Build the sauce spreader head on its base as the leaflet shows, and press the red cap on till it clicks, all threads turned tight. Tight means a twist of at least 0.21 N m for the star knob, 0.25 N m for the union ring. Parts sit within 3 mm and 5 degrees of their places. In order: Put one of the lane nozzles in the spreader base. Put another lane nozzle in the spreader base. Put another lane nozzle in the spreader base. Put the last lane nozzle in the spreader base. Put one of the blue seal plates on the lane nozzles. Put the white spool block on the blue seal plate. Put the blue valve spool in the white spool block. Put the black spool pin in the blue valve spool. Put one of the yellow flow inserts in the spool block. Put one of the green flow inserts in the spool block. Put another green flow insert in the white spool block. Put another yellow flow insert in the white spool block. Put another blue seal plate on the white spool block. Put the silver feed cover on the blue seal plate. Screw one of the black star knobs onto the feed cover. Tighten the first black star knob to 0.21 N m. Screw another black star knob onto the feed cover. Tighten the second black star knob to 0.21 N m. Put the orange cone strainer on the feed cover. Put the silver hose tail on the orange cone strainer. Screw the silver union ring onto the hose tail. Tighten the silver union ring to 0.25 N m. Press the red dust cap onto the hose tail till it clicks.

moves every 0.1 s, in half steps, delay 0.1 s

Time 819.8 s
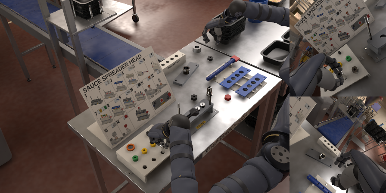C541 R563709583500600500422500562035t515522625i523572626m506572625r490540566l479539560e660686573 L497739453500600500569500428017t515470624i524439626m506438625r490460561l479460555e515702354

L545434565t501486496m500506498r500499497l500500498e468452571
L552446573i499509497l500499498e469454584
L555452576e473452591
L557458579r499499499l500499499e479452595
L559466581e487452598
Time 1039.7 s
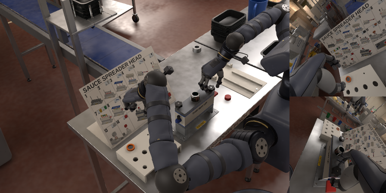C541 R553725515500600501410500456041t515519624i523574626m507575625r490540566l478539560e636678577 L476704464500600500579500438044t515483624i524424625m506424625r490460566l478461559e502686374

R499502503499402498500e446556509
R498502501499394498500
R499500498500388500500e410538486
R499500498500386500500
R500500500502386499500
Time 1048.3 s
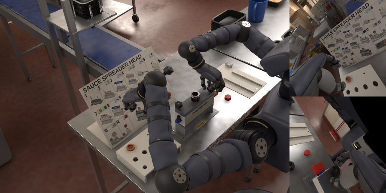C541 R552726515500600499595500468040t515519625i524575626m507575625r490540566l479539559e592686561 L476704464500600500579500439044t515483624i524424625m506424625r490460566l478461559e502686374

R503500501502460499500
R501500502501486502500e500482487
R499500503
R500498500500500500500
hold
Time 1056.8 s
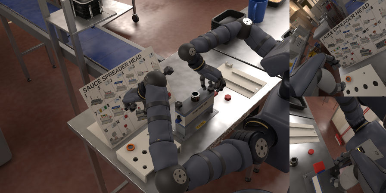C541 R553725515500600500599500487041t515519624i524574625m506574625r491540566l479539560e592680558 L476704463500600500579500438044t515483624i524424625m506424625r490460566l478461559e502686374

R499500503500498500500
hold
Rt500504500i500495500m500496500
Rt500505500m500495500
R502500499i500495500m500495500
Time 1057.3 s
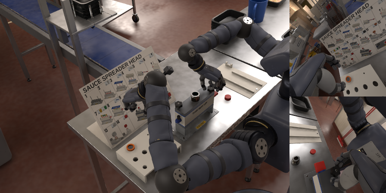C541 R553725515500600500599500489036t516521624i524572626m506572625r491540566l479539560e591677556 L476704464500600500579500438044t515483624i524424625m506424625r490460566l478461559e502686374

Rt499504500i500494500m500495500
Rt499504500i500495500m500495500
Rt500498500i500494500m500495500
R500498500500498500500t500498500i500500499m500495500
Rt501507499i499496499m500498499
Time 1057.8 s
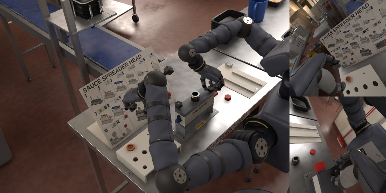C541 R553725515500600500599500489028t515522624i524566626m506565626r491540566l479539560e592677556 L476704464500600500579500438044t515483624i524424625m506424625r490460566l478461559e502686374

R498500501501506502500t502521495i498489497m500492496r499500498l500501498
R498500501501528502500t503531490i498484495m499487493r500500497l501500497e512494509
R500500500500554500500t502523493i498486496m499489495r500500497l501501497
R501500502498582501500r500500497l501501497e541494532
R501500502498602501500r500500497e562488541
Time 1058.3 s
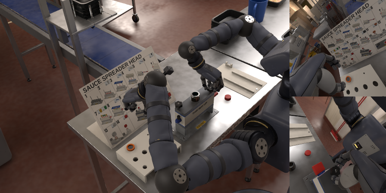C541 R553726515500600501593500462024t514525624i524566626m506564625r490540563l479540557e594677558 L476704464500600500579500438044t515483624i524424625m506424625r490460566l478461559e502686374

R503500501498612501500r500500497l500500498e575506554
R503500501500616500500t504526492i498485495m500488495r500500497l500500498e578544567
R503500501498616501500t505530490i498484495m500487495l500500498e587544564
R503500501499616503500t506533488i498482494m500485494r500501498l500501498
R504500501501614502500l500501498e604472524
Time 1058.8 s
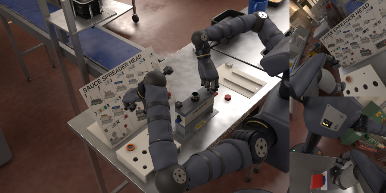C541 R552726515500600500514500401024t513526624i524565626m506565625r490540558l479540553e613681572 L476704464500600500579500438044t515483624i524424625m506424625r490460566l478461559e502686374

R504500501501614502500r500501498
R504500501499610503500t508532488m499484493r499501499l500501499e592440490
R504500501499602503500
R504500499501596502500e559404445
R506500498500592500500t511532488r500502499
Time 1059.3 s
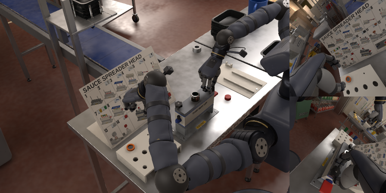C541 R552726515500600500424500435023t510526624i525564625m506565625r490542557l478542551e636668573 L476704464500600500579500438044t515483624i524424625m506424625r490460566l478461559e502686374

R505500496500590500500e530370383
R505500496502588499500t514531488i496483493
R505500496502590499500e495372306
R506500498502590499500t517532488m500483492e485406312
R506500498503588501500e476450370
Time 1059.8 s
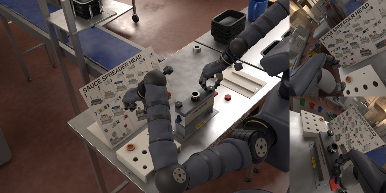C541 R552726515500600499401500511022t506527623i524564625m506566625r490543556l478542551e642637540 L476704464500600500579500438044t515483624i524424625m506424625r490460566l478461559e502686374

R504500501502586499500t520531488m499481492e466480429
R504500505502594499500e446496469
R505502507503608497500t512529488m498477490e423508494
R510502509503616497500t501521491i498488495m499476489e404524516
R520502508501618497500t493511496i499490497m499480492e395538534
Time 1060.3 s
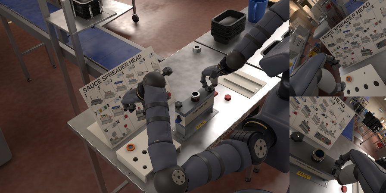C541 R550726514499600499445500583000t526548617i522556622m506566626r490543556l478542551e629631522 L475705463501600500579500439044t515483624i524424625m506424625r490460566l478461559e502686374

R525502504501618497500t493509497m499481492e391552544 L512494504
R525502497501618496500t493510496i498490497m499480492e401552527
R523504494500618494500t494511495i498489496m499478491e414554521
R521504488499616496500i498488496e424560532
R520506484498596494500t494512495m498478491
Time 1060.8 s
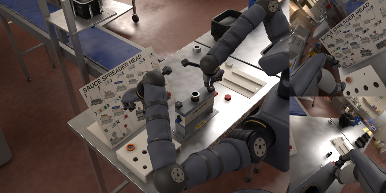C541 R550725517498600501548501588000t525549617i523554623m508566626r490543556l478542551e604643530 L475705465500600500579499438044t515483624i524424625m506424625r490460566l478461559e502686374

R519506482498566494500i497488495e478504476 L508494493
R513504478499542496500t493513494i497487494m497477490e495482451
R507502474497526499500t493514493i497485494e498482454
R503502473497514499500t493514493e498490471
Rm494480491e496498484 L501500491
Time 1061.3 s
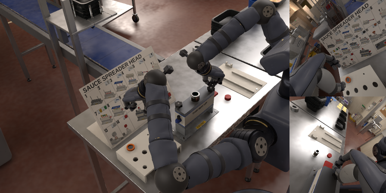C541 R552725518499600501583500556000t527550618i523555625m511561626r490543556l478542551e599645527 L476704465500600499579500438044t515483624i524424625m506424625r490460566l478461559e502686374

Rt493514493i496483493m494479491
R504502475497500499500
Rt494514493i497482492m494479490
R503500484t495508496i500487494m494484492r500499501l501499501 L502498493
R499498496t492490503i502501499m496497497r500499502l500499501e497510522
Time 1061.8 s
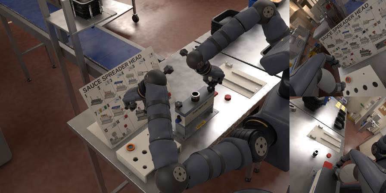C541 R553725519499600501584500554000t526551619i520554625m510559626r490543556l478542551e599645525 L476704465500600499579500438044t515483624i524424625m506424625r490460566l478461559e502686374

R496492501t490473506i502517501m498511500r500497506l501497505e497512527
R498486501t489470505i502515500m500515499r500498506l500498505e500506517 L498500494
R499482498t490471504i502515500m499515499e502500506
R501484496t492479501m499507500r500500502l500500502e501500502
R501488496499482498500t497493500r500500502l501500502e502506516
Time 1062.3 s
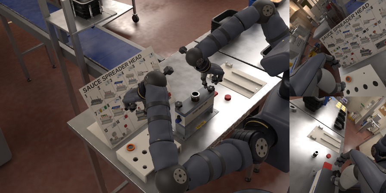C541 R552722519499600500584500554039t515520624i524572625m507575625r490540563l478539557e600646530 L476704463500600500579500439044t515483624i524424625m506424625r490460566l478461559e502686374

R498496494499456498500t500501500r500500502e504508522 L501500502
R497500492500426500500t502504500m500499500r500500502l500500502e515494507
R497500486500402500500r500500502e530484506 L502500499
R503500484502390499500t501502500l500500501e541486524
R506500487503388501500e546500551
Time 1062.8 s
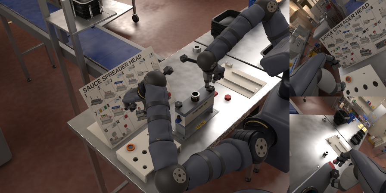C541 R551722517500600500537500593041t515518624i524574625m506575625r490540566l478539559e603645533 L476704464500600500579500439044t515483624i524424625m506424625r490460566l478461559e502686374

R508500493501402502500e545510560
R508500497500424500500
R504500499500454500500
R501500497500482500500
hold
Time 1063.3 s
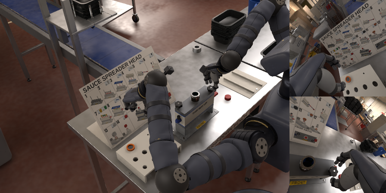C541 R553722515500600501469499595040t515519624i524574625m506575625r490540566l479539560e613647545 L476704464500600500579500438044t515483624i524424625m506424625r490460566l478461559e502686374

hold
R501510502500522500500i500499500m500499500
R501518502498542501500t500503500
R498520501500532500500t501509499i499496500m500496499r500500498l500500498
R497516499t500502500i499499500m500499500r499500500l501500500
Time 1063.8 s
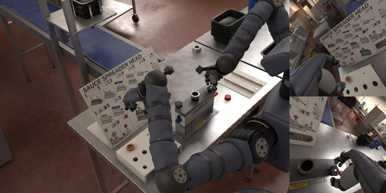C541 R553724515499600500487500599038t515521624i524573625m506574625r490540566l479539560e610647543 L476704464500600500579500438044t515483624i524424625m506424625r490460566l478461559e502686374

R500510500500502500500t500498500i500501500r500500501
Rt499496501r500500501l500500501
hold
hold
hold
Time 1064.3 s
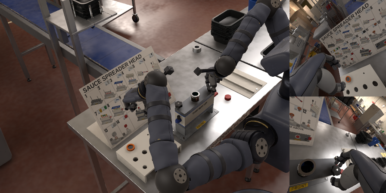C541 R553726515500600500489500599037t515521624i524574625m506573625r490540566l478539560e608647542 L476704464500600500579500438044t515483624i524424625m506424625r490460566l478461559e502686374

hold
Rt500506500i500496500m500495500
R503500501500498500500
Rt500506500i500496500m500495500
R500500500500500500500t500505500i500496500m500501500
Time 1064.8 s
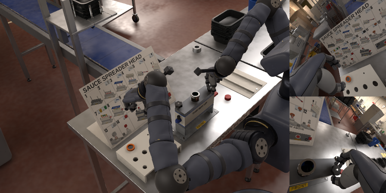C541 R553726515500600500488499599029t515525625i524570625m506569625r490540566l478539560e608647542 L476704464500600500579500438044t515483624i524424625m506424625r490460566l478461559e502686374

Rt500500499i500496500m500501500
Rt501512497i499495499m500494498r500500499l501500499
R500498500t503524492i498490497m499487496r500500497l501500497
R500498500500504500500t503526492i498489497m499487496
R500498500500516500500t503523492m499489496r500500497l501500497
R500498500500532500500t504527490i499487496m500487495r500500497l501500497
R500498500500548500500t505530489i498486496m500486495
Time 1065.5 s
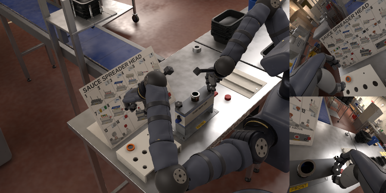C541 R553726515500600500493500600025t513528624i523568625m506568625r490540563l479539557e608647541 L476704464500600500579500439044t515483624i524424625m506424625r490460566l478461559e502686374

R500498500500558500500t507532487i498484495m500484493r500500497l500500498
R502498499500554500500t509532487l500500498e479498471
R504498501500542500500t511532487i497486496m499483493r500501497
R506498498500524500500t514531487l500501498
R506498498
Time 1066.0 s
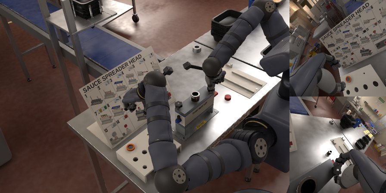C541 R552726515500600501536499593022t507530623i525566625m507569625r490540559l479539553e602647535 L476705464500600500579500439044t515483624i524424625m506424625r490460566l478461559e502686374

Rt517531487m498482492r500501499l500501499
hold
R506498500499504498500
R506498500497512499500t518531487i496486495r499501499l500501499
R506498500498520501500
R506498500500524500500
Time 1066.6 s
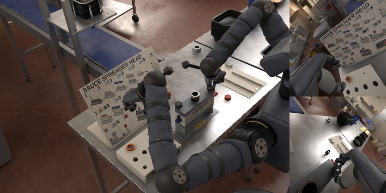C541 R552726515500600500542500591022t508530623i525566625m506568625r490542557l478541551e601648534 L476705464500600500579500439044t515483624i524424625m506424625r490460566l478461559e502686374

R506498498500524500500t517532486r500501499
R506498498500516500500
Rt518532486i496485495
R508498499499504498500
hold
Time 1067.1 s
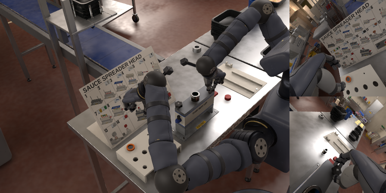C541 R552726515499600501554500584023t511529624i525566625m506569625r490543556l478541551e600648533 L476705464500600500579500438044t515483624i524424625m506424625r490460566l478461559e502686374

hold
Lt500503501i499495501m500504499
Rt518533486 Lt500512502i497486502m499520488
Lt500521500i495477500m499527471
Lt500524498i494478498m500526458
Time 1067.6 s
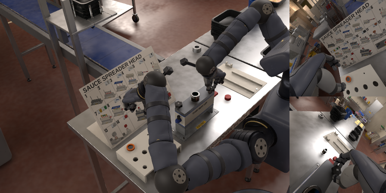C541 R552726515500600500554500584023t512529624i525566625m506568625r490543556l478541551e600648534 L476705464500600500579500438046t515485625i523421626m506427624r490460566l478461559e502686374

Lt500517497i494485496m501511467
Li496494498m501504481
Lm500500492
hold
hold
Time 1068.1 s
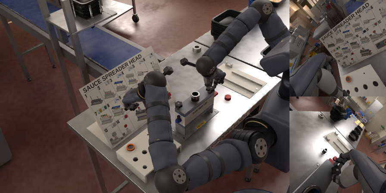C541 R552726515500600500554500584023t514529624i525566625m506568625r490543556l478541551e600648534 L476705464500600500579500439071t515512623i515396624m506456576r490460566l478461559e502686374

hold
hold
Rt516533485i495484494m500483493
hold
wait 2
Rt513532487i497484495 L502502499t500498501i500501500
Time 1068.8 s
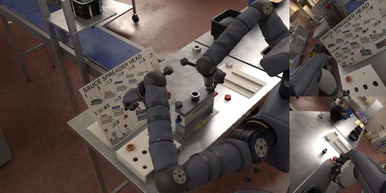C541 R552726515500600500554500584024t515529624i524567625m507568625r490543556l478541551e600648534 L476705464500600500579500438071t515512623i515395624m506456574r490460566l478461559e502686374

Rt508516495i498492498m499492497 L495520498500498500500t500485502i500509502
R506498498500502500500t500499500i500501500m500500501 L488544496t500484499i500512501
Rt500498500i500502500m500502500 L478570491i500509500
Rt501498500i499503500m500503500 L471588489t500492493i500505498
Rt501497500i499503500m500504500 L466596489500498500500t501490487i500508489
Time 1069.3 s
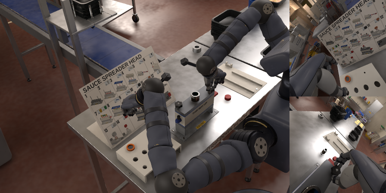C541 R553726515500600500554500584028t514526624i524569625m507569626r490543556l478541551e600648533 L473713463500600500579499439049t515496623i515409626m506456574r490460566l478461559e502691372

R499496503t500490500i500508500m500508500r500499502l500499501 L464598490t501490486i501511483
R502478506500498500500t500491500i500508500m500505500r500499504l500499503e517482488 L465598492t500496491i501509484
R507458512500494500500t500495500i500503500r500497505l501498506e536468481 L469594492t500497495i500502492
R522446537500480500500r500499506l500500504e558468508 L480578492501498502500t500498499i500500501
R537448565500466500500l500500502e581480547 L487558494t500493498i500505500m501500498r500500498l501500498
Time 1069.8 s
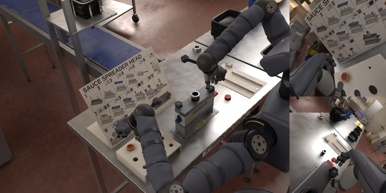C541 R553721516500600500553500585045t515517624i524578625m507577625r490541560l478540554e604644531 L464740460501600499580499440031t516485608i516422608m506456574r490460566l478461559e503702368

R545456583500458500500r500501503l500500502e595492568 L496530499t500499501i501502499m501500500r500500499l501500500
R548464591500456500500r500500502e603506573 Lt500501500i500500498r500500501
R548470591500454500500r500500502e608518575 L501500502t500503500r500500501
R547472589502452499500l501500502e613530571 Ll500500501
R547474589502452499500e616542568
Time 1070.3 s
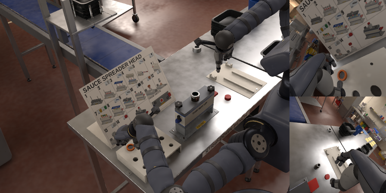C541 R564710537500600499518501598044t515517624i524576625m507577625r490541565l478540558e629644548 L462748460500600500580500441028t516483607i516423608m507456574r490460566l479461559e503704367

R548478591502454499500e613562571
R550480595502454499500
R550482595500452500500
R549486593500452500500
R548488591502452499500
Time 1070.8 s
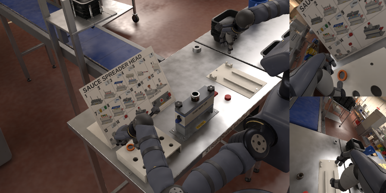C541 R577704562500600499474501597044t515517624i524576625m507577625r490541566l479540559e660661566 L462748460500600500580500441029t516483607i516423608m507456574r490460566l479461560e503704367

R548492591502452499500e586586515
R547500587502454499500e575580507
R538512569502462499500e554564502
R526520548502474499500e535552502
R513514523e517526500
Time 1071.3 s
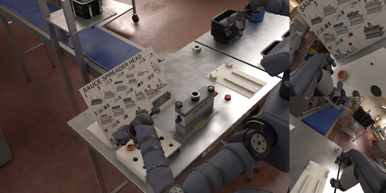C541 R590703585500600500437500578044t515517624i524576625m507577625r490541566l479540559e681683570 L462748460500600500580500441029t516483607i516423608m507456574r490460566l479461560e503703367

R502504506500496500500
hold
hold
L500506500
L500516500
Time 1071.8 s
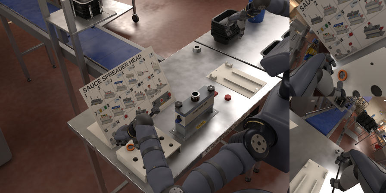C541 R591705588500600500433500574044t515517624i524576625m507577625r490541566l479540559e683686570 L462748460500600500580500441029t516483607i516423608m507456574r490460566l479461560e503703367

L499526498
R500500500 L501528497
L502524499
L500520500
L500512500
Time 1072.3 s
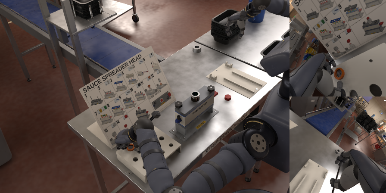C541 R591705588500600500433500574044t515517624i524576625m507577625r490541566l479540559e683686570 L462754459500600500580500441029t516483607i516423608m507456574r490460566l479461560e503705367

L500504500
hold
hold
Lt501494499i501505500
hold
Lt501495500
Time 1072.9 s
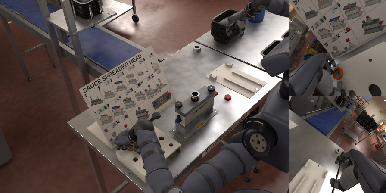C541 R591705588500600500433500574044t515517624i524576625m507577625r490541566l479540559e683686570 L462755459500600500580500441027t516482607i516424607m507456574r490460566l479461560e503705367

Li500504500
Li500504501
Lt500501500i500504501
Lt500502500i500500501
Lt500498499i500501499m500500499r500500499l500500499
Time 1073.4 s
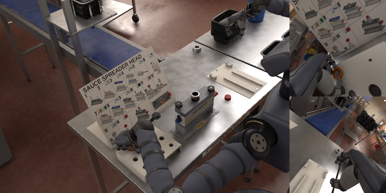C541 R591705588500600500433500574044t515517624i524576625m507577625r490541566l479540559e683686570 L462755460500600500580500441020t517478607i517430607m507456574r490460566l479461560e503705367

Lt500495499i500503499m500500497r500500497l500500497
Lt500494498i501505498
L500488500m500500497r500500497l501499497
L500466500t501494499i501506499m500500497r500500497
L512444509m500500497r500500497l501499498
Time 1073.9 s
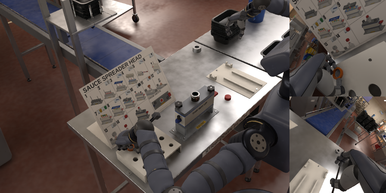C541 R591705588500600500433500574044t515517624i524576625m507577625r490541566l479540559e683686570 L462754459500600500580499441018t517476606i517431607m507456571r490460563l479461557e503705367

L535430521m500500497r500500497l500500498
L555428535m500500497r500500497l500500498
L570436545
L575444549m500500497r500499498l500499498
L577448548e483444542
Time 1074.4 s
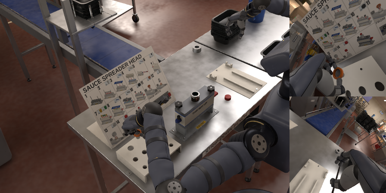C541 R591705588500600500433500574044t515517624i524576625m507577625r490541566l479540559e683686570 L473738466500600500580500441017t517476607i517432607m507456566r490460559l479460553e501699371

L579452548e487434547
L582454549m500499498r499499499l500499499
L582456551
L581458553
L581460553t500495498r500499499
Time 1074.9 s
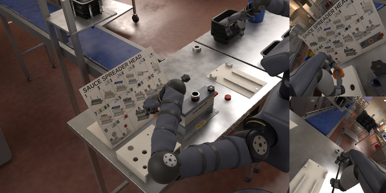C541 R591705588500600500433500574044t515517624i524576625m507577625r490541566l479540559e683686570 L492726478500600500581500441018t517476607i517432607m507455563r490459557l478458552e497682385

L583462553e510430573
L585466552e517430575
L587470551e522434579
L588476553e526440582
L586484554e532446586
